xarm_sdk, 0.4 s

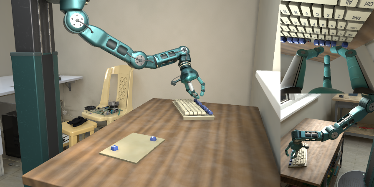R 666 181 66, 46 2 -89, 28 94 16, 21, tips 0 -19 152, 17 10 152, -16 9 153. Base. Camera 477 -1101 319, -9 98 -19, 100 9 0
arm.set_servo_cartesian([665.6, 181.0, 66.5, 169.6, 25.2, 158.8])
arm.set_gripper_position(122)
arm.move_thumb(0.0, -19.2, 152.3)
arm.move_index(16.6, 9.6, 152.3)
arm.move_middle(-16.0, 9.2, 152.7)
base.move(0.0, 0.0, 0.0)

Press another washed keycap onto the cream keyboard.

arm.set_servo_cartesian([665.8, 181.1, 80.7, 169.6, 25.2, 158.8])
arm.set_gripper_position(124)
arm.move_thumb(0.0, -19.5, 152.6)
arm.move_index(16.6, 9.8, 152.2)
arm.move_middle(-15.8, 8.9, 152.8)
